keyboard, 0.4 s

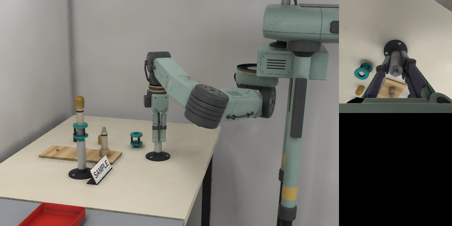R -31 506 1499, 0 100 0, 19 0 -98, 24. Base. Camera 584, 0 28 96, 100 -1 0

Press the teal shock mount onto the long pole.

> z18
